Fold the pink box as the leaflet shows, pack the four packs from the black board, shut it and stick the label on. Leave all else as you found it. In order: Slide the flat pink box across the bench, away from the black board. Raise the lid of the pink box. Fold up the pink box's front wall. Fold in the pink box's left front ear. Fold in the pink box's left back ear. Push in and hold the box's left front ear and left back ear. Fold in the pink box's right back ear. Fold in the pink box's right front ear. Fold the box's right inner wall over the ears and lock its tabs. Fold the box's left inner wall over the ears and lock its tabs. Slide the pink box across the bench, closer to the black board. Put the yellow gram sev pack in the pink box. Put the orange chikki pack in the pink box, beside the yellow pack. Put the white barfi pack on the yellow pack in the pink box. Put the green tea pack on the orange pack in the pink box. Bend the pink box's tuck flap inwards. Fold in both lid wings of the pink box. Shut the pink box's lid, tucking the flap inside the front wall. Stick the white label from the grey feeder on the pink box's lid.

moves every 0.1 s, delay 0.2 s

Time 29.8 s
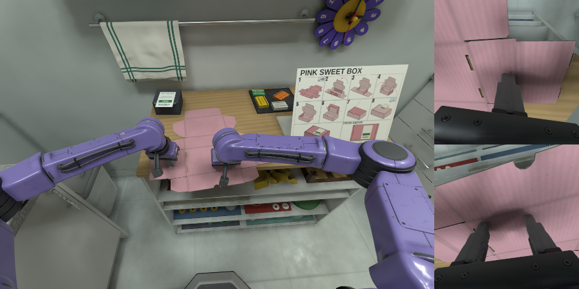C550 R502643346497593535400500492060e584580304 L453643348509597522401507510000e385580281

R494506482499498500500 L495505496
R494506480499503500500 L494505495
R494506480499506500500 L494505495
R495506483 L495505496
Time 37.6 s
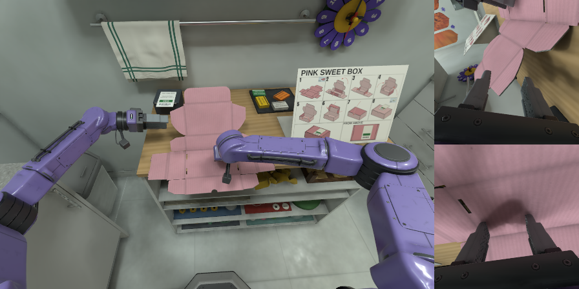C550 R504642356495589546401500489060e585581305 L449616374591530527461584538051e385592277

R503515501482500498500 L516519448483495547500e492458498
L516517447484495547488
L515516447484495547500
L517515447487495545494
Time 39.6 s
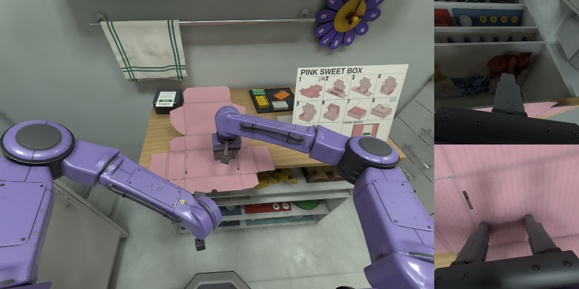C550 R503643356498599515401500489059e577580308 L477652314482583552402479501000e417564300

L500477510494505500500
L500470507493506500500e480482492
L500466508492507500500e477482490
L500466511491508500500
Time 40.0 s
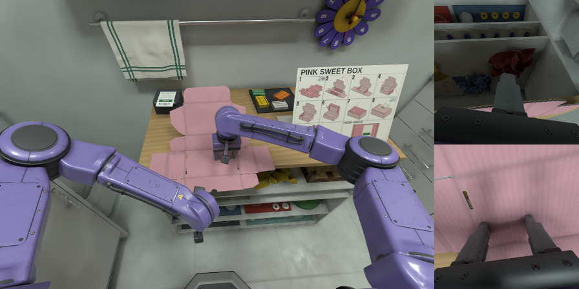C550 R503643356498599515401500489059e577580308 L477651318484584552402479504000e414563299

L500467514490510499500
L499469519490512499500
L499472523489515498500
L498476527490518496500e471503485
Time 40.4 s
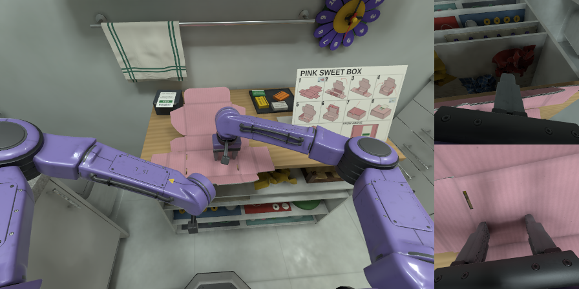C550 R503644356498599515401500489059e577580308 L477643319488588546403480512000e407559296

L498481530490521495500e472509486
L497487532491523494500e473516487
L497492534492524494500
L498499534493523493500
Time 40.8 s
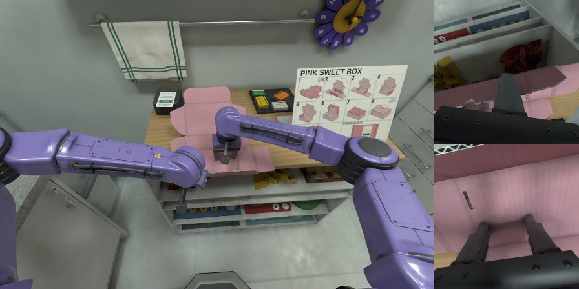C550 R503643356498599515401500490059e577580308 L476634326499594535407486533000e399558291

L498504532495521493500
L498506526496516494500
L499505518
hold
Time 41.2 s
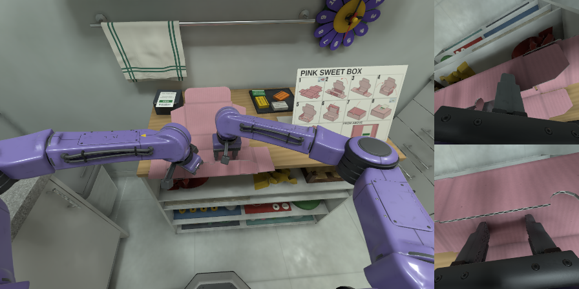C550 R504643356498599515400500490059e577580308 L475633336513596525417497556000e394563289

hold
hold
hold
L499498492506512494500
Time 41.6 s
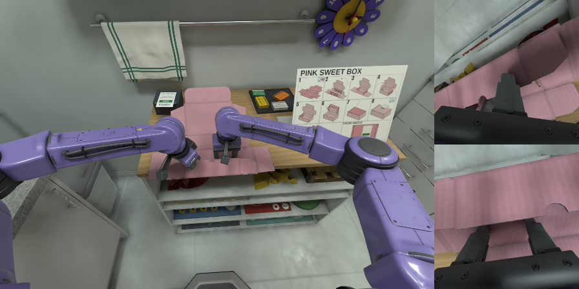C550 R504643356498599515400500490059e577580308 L475634339518596522422500563000e393566288

L498495481512524488500e464518470
Re501505499 L497496472518534483500e450526454
L496500470520538481500e452531448
L494506471520538481500
L490511472519536482500
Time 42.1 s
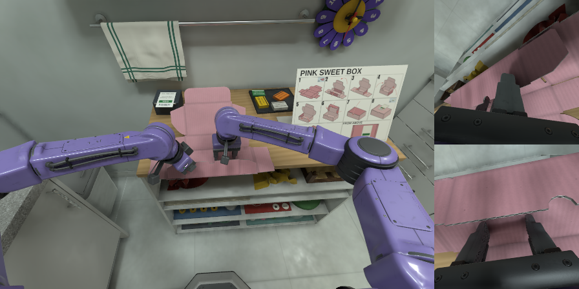C550 R503644356498599515400500490059e577580307 L474632335532591527435500576000e384569281

L482516474516531485500
L475518477514525488500
L470519485510518491500
L469517493506512494500
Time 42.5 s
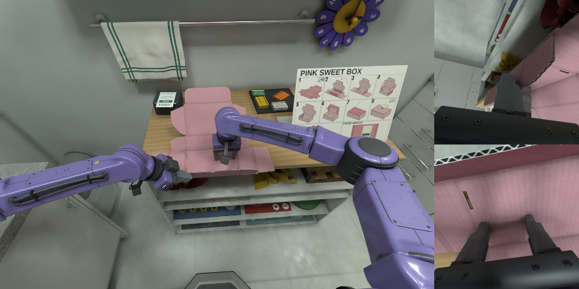C550 R503644356498599515401500490059e577580307 L473634327556578527465493593000e372577265

L472511504503507497500
L476505513501505500500
L483499520499503503500
L488496525497502505500
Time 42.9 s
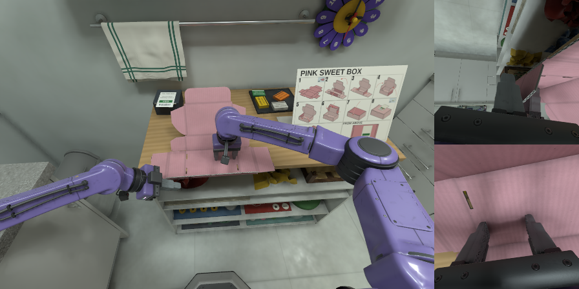C550 R504644356498599515401500490059e577580308 L462640321569569522483485597000e367579253

L495494527495501508500
L500493528494501509500
L505493528493501509500e515497533
L511493526493502508500e518498535
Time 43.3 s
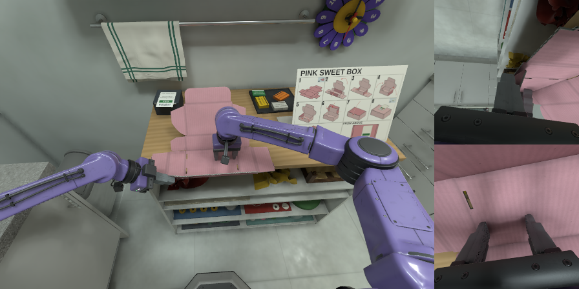C550 R504644356498599515401500490059e577580308 L458639327567572519487486598000e368578256

L517494523493502506500e520498535
L521495519493502504500e520499532
L525497514493502502500
L528499509493502501500
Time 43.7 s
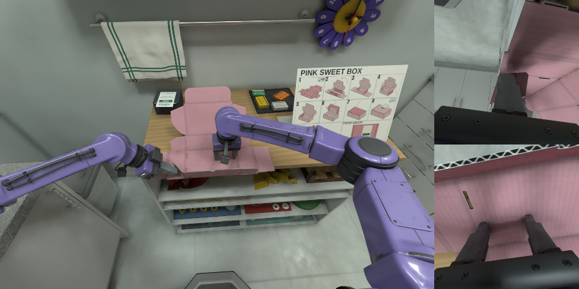C550 R504643356498599515401500490059e577580308 L460636335560579512490493599000e373577266

L529502503494502500500
L529504497495501500500
L526506493
L522507490498500500500
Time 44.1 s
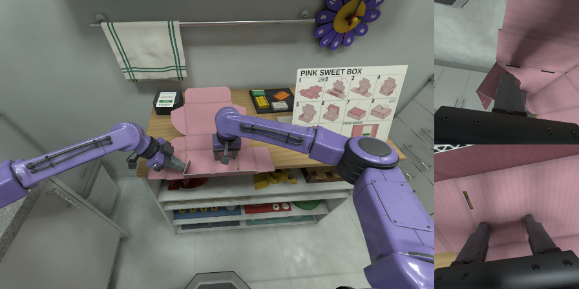C550 R504644356498599515401500490059e577580307 L466635338559581506492499600000e379577275

L514506492
hold
hold
hold
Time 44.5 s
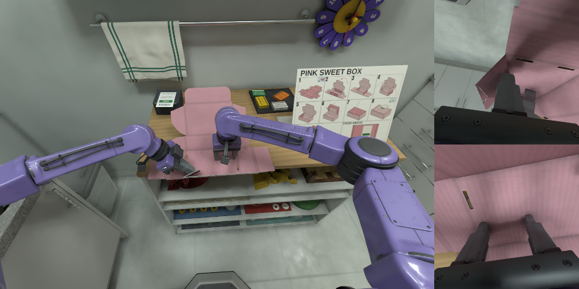C550 R504644356498599515401500490059e577580307 L474637335559581503492502600000e382577278

hold
L489497507501499500500
L476493511503499500500e489501487
L463494511505498500500
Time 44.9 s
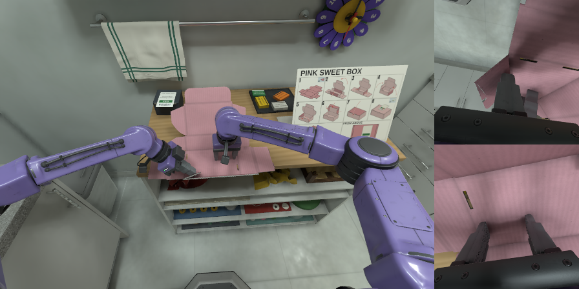C550 R504644356498599515401500490059e577580307 L475637334559581502492503600000e382577278

L457498507507497499500
L454502508506498498500
L454505515504499496500
L454506532500500494500
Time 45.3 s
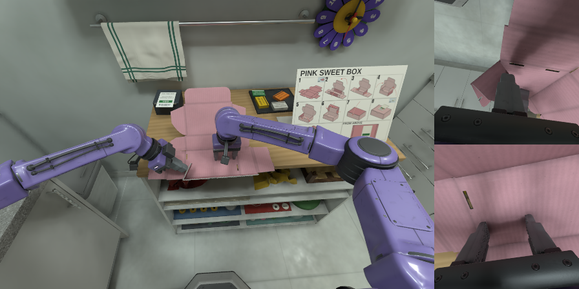C550 R503644356498599515401500490059e577580307 L468635336559581506491499600000e377577273

L457507548496501493500
L465507563494502493500e525515532
L474508571494502494500
L485508574495502495500
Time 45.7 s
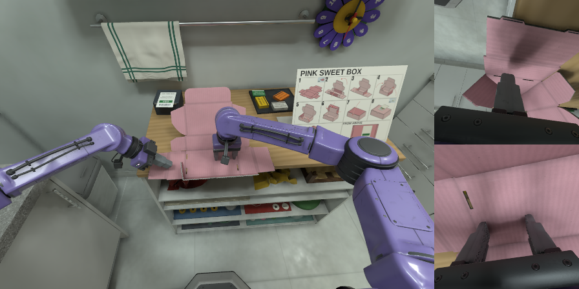C550 R504644356498599515401500490059e577580308 L451637343563577509490496599000e374578269

L494508570496502495500
L508508556497501497500
L520507540498500498500
L529506523
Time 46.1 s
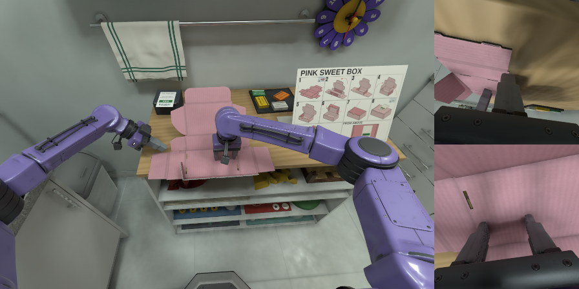C550 R504643356498599515401500490059e577580307 L444639365568573503493503600000e388583283

L530505510501499500500
L522502498502499501500
L513500489504498502500
L504497482505498502500e466496479
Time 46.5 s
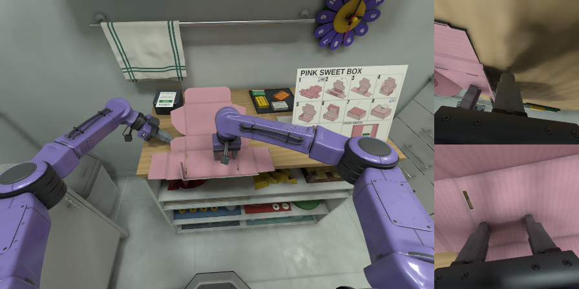C550 R503643356498599515401500490059e577580307 L450640374570572501493505600000e401585292

L502495477507497502500e461494475
L504494475506497503500e464495473
L508493476505496503500e469492475
L514491479503494504500
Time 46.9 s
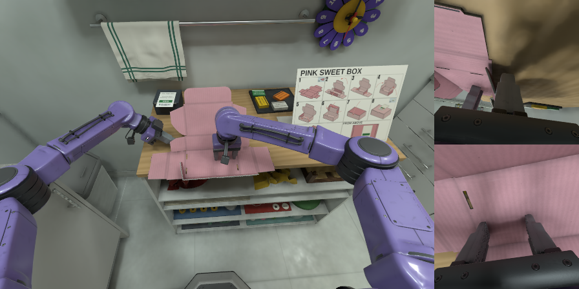C550 R504643356498599515401500490059e577580308 L453639370568573507491500600000e393583288

L518490482500491504500
L523491487498488505500
L525493491496484506500
L528497497495482507500
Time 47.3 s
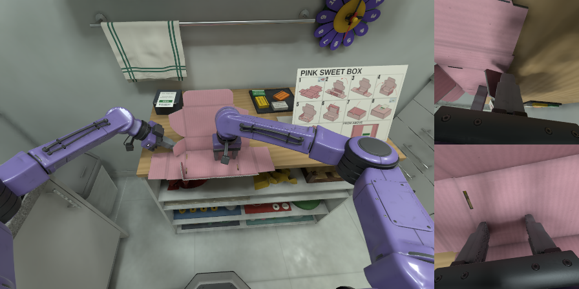C550 R504643356498599515401500490059e577580307 L456637363565575513486494599000e385580281

L528500502495479507500
L528503507496478507500
L526506511498477508500e521480518
L522508515499478507500e524483519
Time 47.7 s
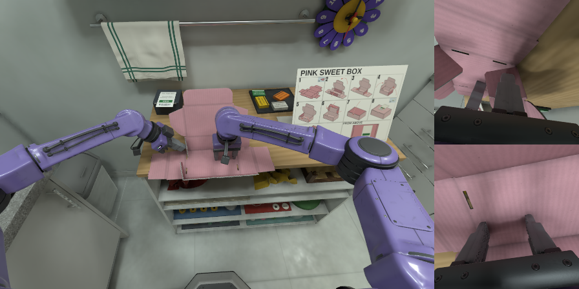C550 R504643356498599515401500490059e577580308 L464635360556580522467497594000e385574282

L518510516500481507500e523488517
L511508513500487504500e517491512
L506505509e510496507
hold
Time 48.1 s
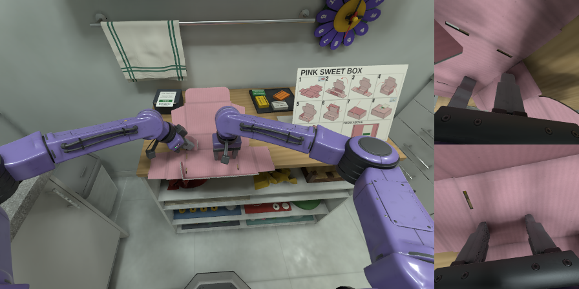C550 R504643356498599515401500490059e577580308 L471636363543584532446495584000e392568288

hold
hold
hold
hold
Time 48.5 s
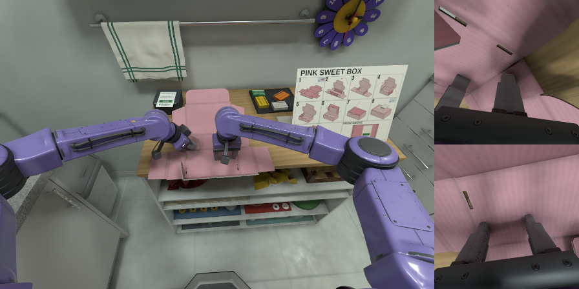C550 R504643356498599515401500490059e577580308 L473637365539585535441494581000e394567290

L501502503
L502503504
hold
hold
L501503502
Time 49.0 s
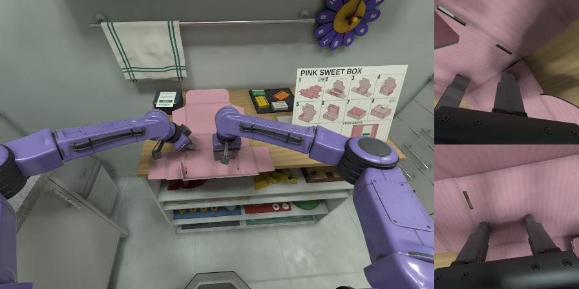C550 R504643356498599515401500490059e577580308 L473637365539585535442494581000e394567290

hold
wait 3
L499501502499501500500
L494496497496508499500
L488489492493516498500
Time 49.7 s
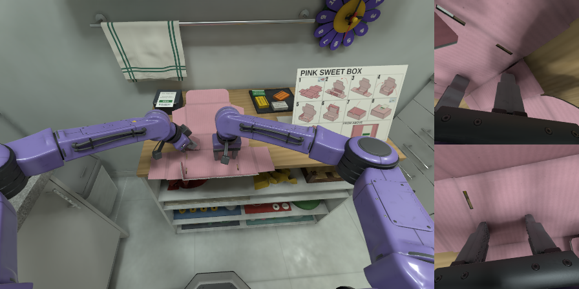C550 R504643356498599515401500490059e577580308 L473638365539585535442494581000e395567290

L484481487491521499500
L485475484490523502510
L488471482489522510507
L491470481488521517509e516478509
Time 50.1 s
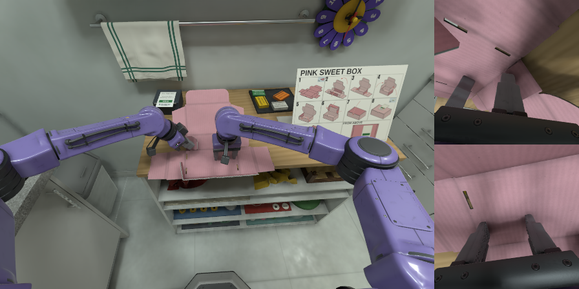C550 R504643356498599515401500490059e577580307 L470635363544586526452499587000e392568288

L493472482487521524500e529474516
L494475484486520528526
L494481488487519528500
L494486492488516525528
